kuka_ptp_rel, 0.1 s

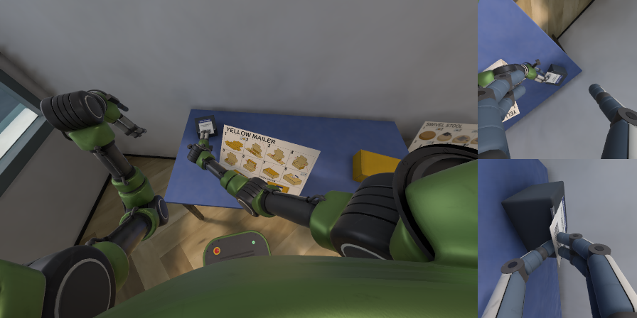R joints -35 28 52 -33 -57 61, 722 43 77, 95 -22 -21, 20 -4 98, 0, tips 0 -9 146, 12 7 147, -12 7 147. L joints 9 24 134 -1 -100 -159, 575 270 397, 37 -16 -91, 86 42 27, 92, tips 0 55 146, 12 -54 147, -12 -54 147. Torso joints 644. Base. Camera 99 -12 852, 48 -10 -87, -20 -98 0

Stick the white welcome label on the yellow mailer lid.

R: PTP_REL {A1 -0.20, A2 -0.76, A3 2.15, A4 0.38, A5 -1.26, A6 -0.68}
R: GRIP(0.3)
R: SET_thumb({thumb_x 0.0, thumb_y -0.4, thumb_z -1.7})
R: SET_index({index_x 0.0, index_y -3.5, index_z -1.6})
R: SET_middle({middle_x 0.0, middle_y -3.3, middle_z -1.6})
L: PTP_REL {A1 0.00, A2 -0.01, A3 0.07, A4 0.00, A5 -0.04, A6 0.00}
L: GRIP(91.8)
